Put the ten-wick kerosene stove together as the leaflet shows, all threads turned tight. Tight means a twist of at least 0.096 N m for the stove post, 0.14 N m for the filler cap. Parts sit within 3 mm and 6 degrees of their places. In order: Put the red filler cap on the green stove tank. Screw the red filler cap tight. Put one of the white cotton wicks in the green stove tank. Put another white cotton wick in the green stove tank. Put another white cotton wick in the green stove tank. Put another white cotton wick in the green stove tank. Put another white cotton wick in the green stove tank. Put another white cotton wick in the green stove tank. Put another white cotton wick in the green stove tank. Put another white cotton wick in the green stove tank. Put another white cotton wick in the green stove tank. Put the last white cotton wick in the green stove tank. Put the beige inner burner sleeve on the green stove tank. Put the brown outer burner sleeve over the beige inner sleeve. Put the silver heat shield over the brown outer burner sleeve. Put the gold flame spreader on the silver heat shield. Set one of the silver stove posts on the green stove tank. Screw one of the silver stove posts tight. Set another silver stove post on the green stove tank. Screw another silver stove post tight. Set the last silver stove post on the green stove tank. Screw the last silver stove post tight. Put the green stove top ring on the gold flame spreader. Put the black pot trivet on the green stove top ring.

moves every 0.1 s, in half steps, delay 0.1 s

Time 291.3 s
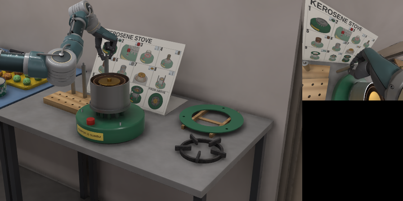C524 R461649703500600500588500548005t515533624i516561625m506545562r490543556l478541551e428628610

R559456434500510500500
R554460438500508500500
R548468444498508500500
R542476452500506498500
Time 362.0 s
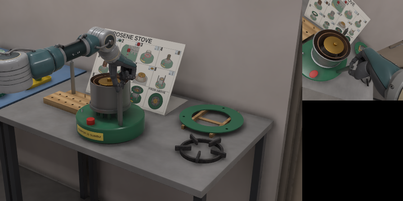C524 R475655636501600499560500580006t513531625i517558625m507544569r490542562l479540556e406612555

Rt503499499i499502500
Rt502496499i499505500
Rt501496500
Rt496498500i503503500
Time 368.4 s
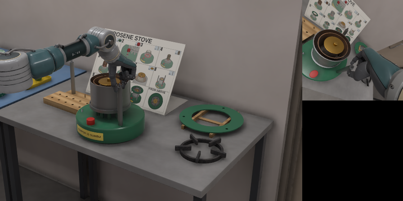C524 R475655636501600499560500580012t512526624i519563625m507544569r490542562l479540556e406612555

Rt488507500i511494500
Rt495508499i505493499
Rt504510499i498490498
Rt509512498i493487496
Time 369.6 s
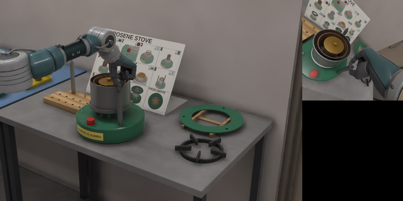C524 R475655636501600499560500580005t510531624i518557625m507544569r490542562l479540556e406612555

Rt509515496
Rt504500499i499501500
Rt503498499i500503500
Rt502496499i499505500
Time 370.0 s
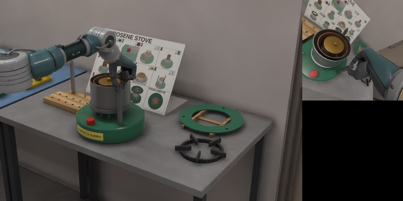C524 R475655636501600499560500580008t515529624i516560626m507544569r490542562l479540556e406612555

Rt500497500i501504500
Rt494499500i506502500
Rt488503500i510498500
Rt487506500i511494500
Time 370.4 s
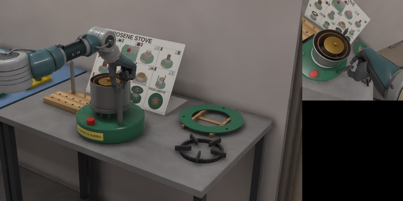C524 R475655636501600499560500580011t509527624i522563625m507544569r490542562l479540556e406612555

Rt492507500i507493500
Rt501509500i501491499
Rt508512499i495488497
Rt510512498i493487496
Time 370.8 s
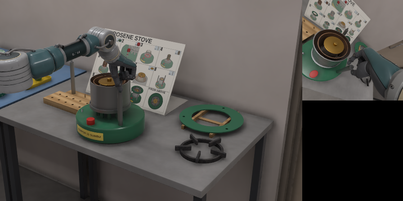C524 R475655636501600499560500580000t504535624i527553625m507544569r490542562l479540556e406612555

Rt511508499i495492497
hold
Rt511508498i496492496
Rt512509497
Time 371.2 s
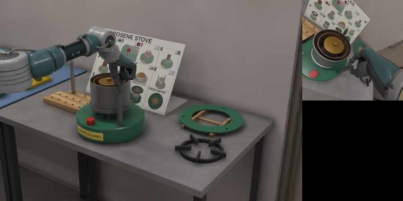C524 R475655636501600499560500580000t505534624i524554626m507544569r490542562l479540556e406612555

Rt512510496i495491495
Rt512511496
Rt511513496i496489495
Rt509514496i498488496
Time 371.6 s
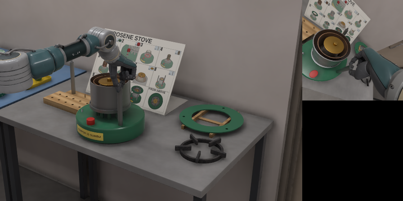C524 R475655636501600499560500580005t512531624i518557625m507544569r490542562l479540556e406612555

hold
Rt503499499i499502500
Rt502496500i499505500
hold
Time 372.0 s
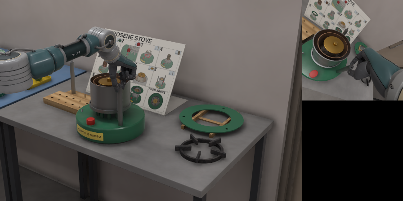C524 R475655636501600499560500580009t515529624i516560626m507544569r490542562l479540556e406612555

Rt496498500i503503500
Rt490501500i509499500
Rt487505500i512496500
Rt489506500i510494500
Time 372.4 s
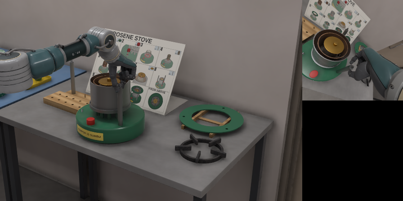C524 R475655636501600499560500580010t506528624i524561626m507544569r490542562l479540556e406612555

Rt497508499i503493499
Rt505511499i497489498
Rt510513498i493487496
Rt512508499i495491497
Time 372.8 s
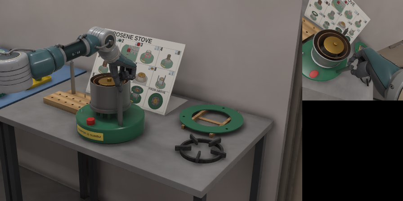C524 R475655636501600499560500580000t504536624i526553625m507544569r490542562l479540556e406612555

hold
Ri496492496
Rt511509498
Rt511510497i495491496
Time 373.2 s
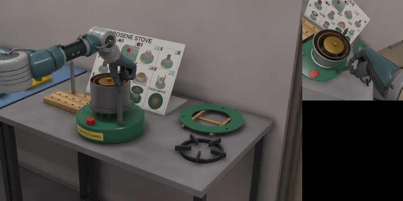C524 R475655636501600499560500580001t506534625i524555626m507544569r490542562l479540556e406612555

Rt511511496i495490495
Rt512512495
Ri498489495
hold
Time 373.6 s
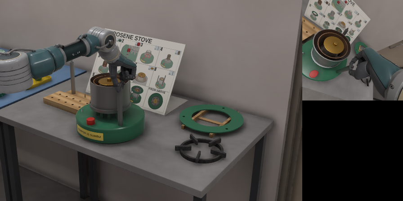C524 R475655636501600499560500580005t512531624i518558625m507544569r490542562l479540556e406612555

Rt504500500i498501500
Rt503497500i498504500
Rt503496500i499505500
Rt499497500i501504500
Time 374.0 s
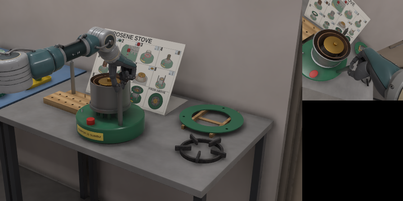C524 R475655636501600499560500580010t516528624i516561625m507544569r490542562l479540556e406612555

Rt493500500i507501500
Rt488504500i511497500
Rt487507500i511494500
Rt493507500i506493500
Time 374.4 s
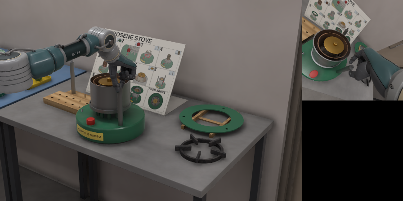C524 R475655636501600499560500580007t504530624i527560626m507544569r490542562l479540556e406612555

Rt502509499i499491498
Rt509512498i494487496
Rt510512498i493487496
Rt511507499i495492497
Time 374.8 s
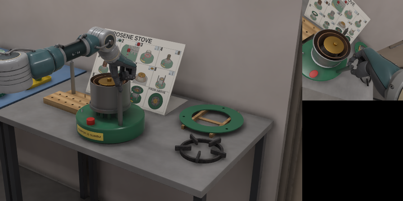C524 R475655636501600499560500580000t504536624i526553625m507544569r490542562l479540556e406612555

hold
Rt512508498i496492496
Rt512510497
Ri496491496
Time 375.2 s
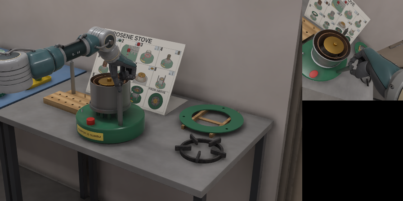C524 R475655636501600500560500580002t507533624i522556626m507544569r490542562l479540556e406612555

Rt511512496i496490495
Rt511513495
Ri498488496
Rt508515495i500488496
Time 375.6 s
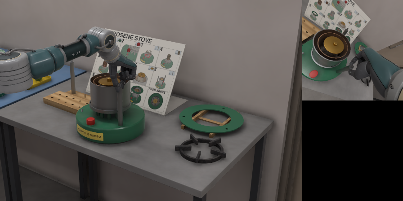C524 R475655636501600499560500580006t513531624i517558625m507544569r490542562l479540556e406612555

Rt503499500i499503500
Rt502496500i499505500
Rt501496500i500505500
Rt495498500i504503500
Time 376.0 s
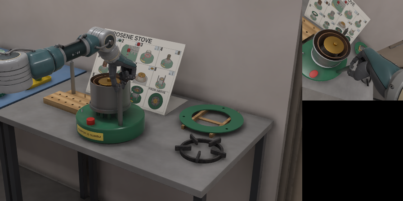C524 R475655636501600499560500580011t516527624i515562625m507544569r490542562l479540556e406612555

Rt490502500i510499500
Rt487506500i512495500
Rt491507500i509493500
Rt498508499i502492499
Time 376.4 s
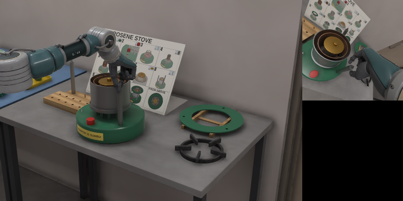C524 R475655636501600499560500580005t502531624i528559626m507544569r490542562l479540556e406612555

Rt506511499i495489497
Rt510512498i493487496
Rt511508499i495491497
Ri496492497
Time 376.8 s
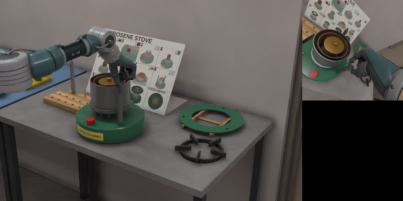C524 R475655636501600499560500580000t504535624i525553625m507544569r490542562l479540556e406612555

Rt511508498
Rt511509497i496491496
Rt512510497i496491496
Rt512511496i496490495
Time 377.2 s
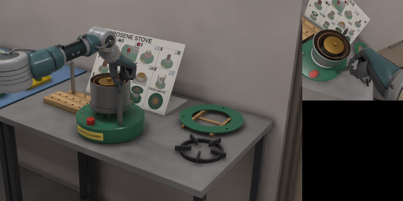C524 R475655636501600500560500580003t508532624i522556626m507544569r490542562l479540556e406612555

Rt511513496i496490495
Ri497489495
Rt509514496
Rt504500499i498502500
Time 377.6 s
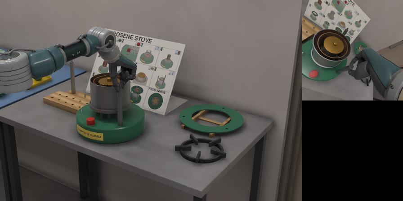C524 R475655636501600499560500580006t513531624i516558625m507544569r490542562l479540556e406612555

Rt503497499i499505500
Rt502496499i499505500
Rt498497500i502503500
Rt492500500i508500500
